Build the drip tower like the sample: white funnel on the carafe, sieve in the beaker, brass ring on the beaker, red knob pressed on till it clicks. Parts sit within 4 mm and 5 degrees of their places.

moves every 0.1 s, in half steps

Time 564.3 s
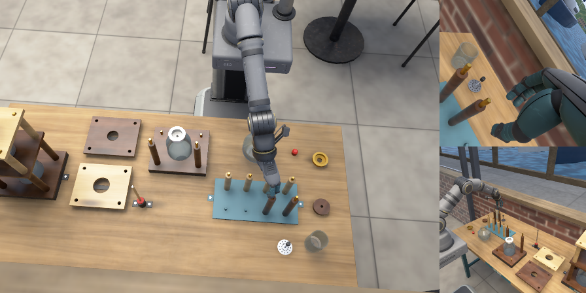C563 R543743338500600500527500404038t513514605i518565606m503565605e520664433

R534558471
R515558486
R505558494
R498558499
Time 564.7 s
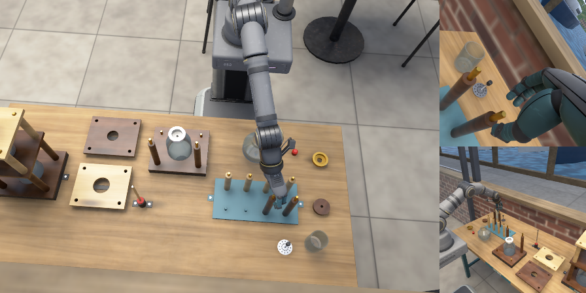C563 R547752334500600500528500404038t513514605i518565606m503565605e523672428

R498558499
R499558502
R500554500
R499540502
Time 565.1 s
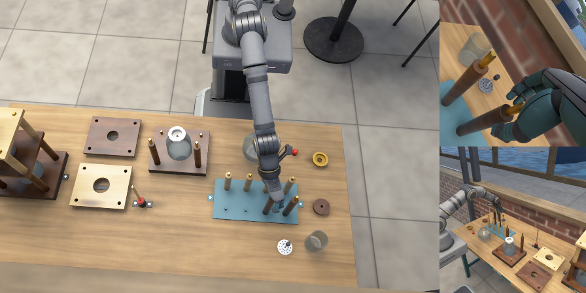C563 R547762334500600500528500404038t513514605i518565606m503565605e523677426

hold
hold
hold
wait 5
Rt500507500i500494500m500495500
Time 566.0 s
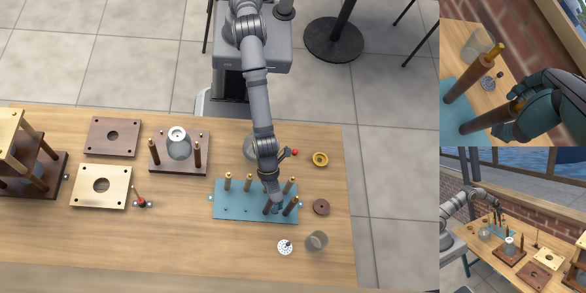C563 R547764334500600500528500404038t513514605i518565606m503565605e523678425

hold
Ri500494500m500495500
Rt500505500i500494500m500495500
Rt500505500i500494500m500495500
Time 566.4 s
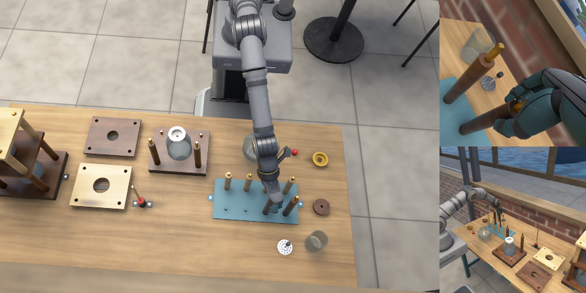C563 R547764334500600500528500404025t513521605i518558606m503559605e523678425

Rt500505500i500494500m500495500
Rt500502500i500495500m500495500
R499498502t500499500i500499500m500495500
Ri500499499m500494500
